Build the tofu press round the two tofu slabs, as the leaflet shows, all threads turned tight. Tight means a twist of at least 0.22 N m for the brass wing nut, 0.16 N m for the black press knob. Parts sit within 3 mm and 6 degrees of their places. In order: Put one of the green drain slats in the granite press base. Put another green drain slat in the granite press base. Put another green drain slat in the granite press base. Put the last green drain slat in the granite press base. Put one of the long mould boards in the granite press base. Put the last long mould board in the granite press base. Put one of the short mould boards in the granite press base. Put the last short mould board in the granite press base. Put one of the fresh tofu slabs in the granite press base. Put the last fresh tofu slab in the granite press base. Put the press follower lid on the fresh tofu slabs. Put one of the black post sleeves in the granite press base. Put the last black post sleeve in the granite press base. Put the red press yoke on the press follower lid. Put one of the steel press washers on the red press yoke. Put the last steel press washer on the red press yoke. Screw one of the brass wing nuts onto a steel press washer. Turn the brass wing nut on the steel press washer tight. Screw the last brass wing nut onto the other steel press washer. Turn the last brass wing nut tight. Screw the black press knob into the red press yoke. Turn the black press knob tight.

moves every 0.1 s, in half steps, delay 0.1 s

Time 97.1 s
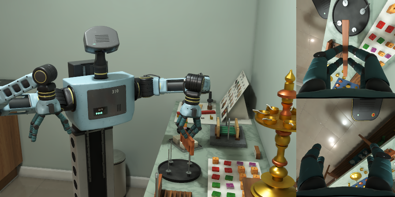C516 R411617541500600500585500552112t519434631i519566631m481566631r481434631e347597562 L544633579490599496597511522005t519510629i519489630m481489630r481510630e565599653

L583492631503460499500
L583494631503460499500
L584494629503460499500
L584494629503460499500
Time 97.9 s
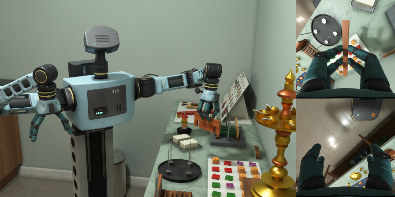C516 R411617542500600500585500552112t519434631i519566631m481566631r481434631e347597562 L572630623493599493576510564005t519510629i519489630m481489630r481510630e561603697

L583492631504460497500e460512567
L583494631504460497500t500477487i500537472r500463473e463512557
L583494631503460499500
Re499498502 L582494628503460499500e465494542
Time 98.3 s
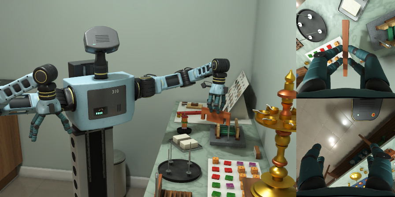C516 R411617542500600500585500552112t519434631i519566631m481566631r481434631e347597562 L586629645495600492559509581005t519510629i519489630m481489630r481510630e554605710

L581494630503458499500e466476536
L579498629504458497500e469460531
L576516623504462497500e468458528
L569542610504466497500e475466520
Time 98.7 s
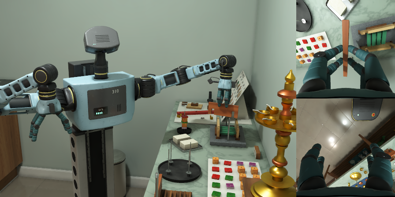C516 R411617542500600500585500552112t519434631i519566631m481566631r481434631e347597562 L600629667496600492538509592005t519510629i519489630m481489630r481510630e548603716

L556578589504474497500e479484518
L541602566504480497500
L524602543502486497500
L513584526
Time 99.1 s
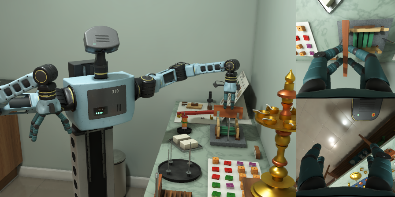C516 R411617542500600500585500552112t519434631i519566631m481566631r481434631e347597562 L611640683497600492522508597005t519510629i519489630m481489630r481510630e544599719

L504552514
L499524506
hold
hold
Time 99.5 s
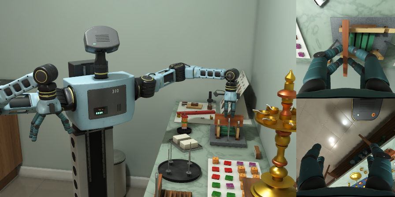C516 R412617542500600500585500552112t519434631i519566631m481566631r481434631e347597562 L612651686499600493518507598005t519510629i519489630m481489630r481510630e543599721

hold
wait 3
L497498498
hold
hold
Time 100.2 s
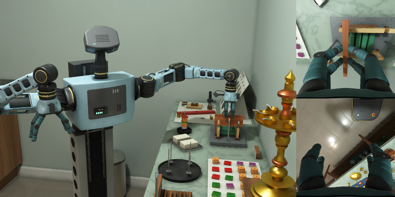C516 R411617542500600500585500552112t519434631i519566631m481566631r481434631e347597562 L612651686499600493518507598005t519510629i519489630m481489630r481510630e543599721

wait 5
L497500501
L497504501
L497508501
L498508499499500502500
